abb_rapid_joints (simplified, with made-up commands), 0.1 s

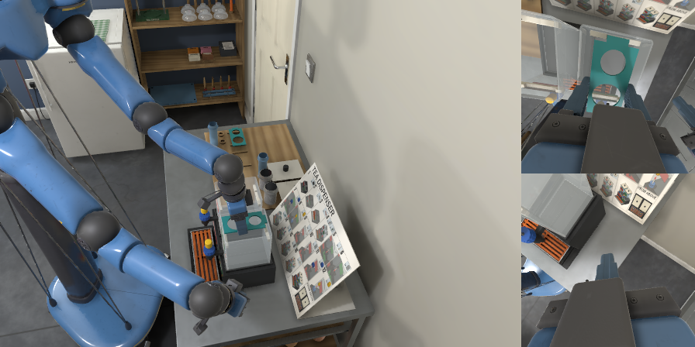R joints 23 44 48 35 -91 -87, 684 -333 200, 24 52 -82, 91 -42 0, 0. L joints -33 58 40 -6 -93 53, 648 -130 269, 12 5 -99, 35 -94 0, 61. Torso joints 780. Base. Camera 785 -861 1194, -8 71 -70, 99 14 3
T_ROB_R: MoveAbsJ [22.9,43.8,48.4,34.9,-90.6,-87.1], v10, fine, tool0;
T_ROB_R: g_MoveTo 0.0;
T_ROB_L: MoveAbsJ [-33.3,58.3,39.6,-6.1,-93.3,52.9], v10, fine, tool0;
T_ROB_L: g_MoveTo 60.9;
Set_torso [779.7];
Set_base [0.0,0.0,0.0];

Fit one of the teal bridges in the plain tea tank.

T_ROB_R: MoveAbsJ [22.9,43.8,48.5,34.9,-90.6,-87.1], v10, fine, tool0;
T_ROB_R: g_MoveTo 0.1;
T_ROB_L: MoveAbsJ [-33.1,58.7,37.7,-6.0,-91.9,52.9], v80, fine, tool0;
T_ROB_L: g_MoveTo 55.6;
Set_base [0.0,-0.1,0.0];
